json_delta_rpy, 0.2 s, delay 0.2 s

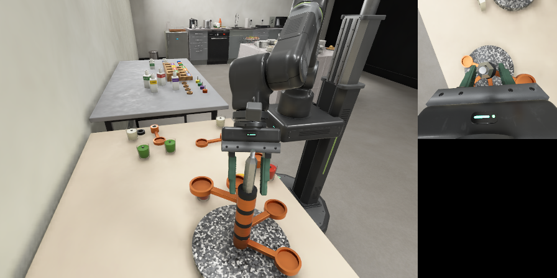R 492 550 201, 12 48 -87, 97 -23 0, 50. Camera 628 842 502, -16 -84 -51, -98 18 0

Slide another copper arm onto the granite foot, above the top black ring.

{"arm": {"position": {"x": -3.7, "y": -17.2, "z": 24.6}, "rotation": {"roll": -0.1, "pitch": 0.1, "yaw": 0.5}}}
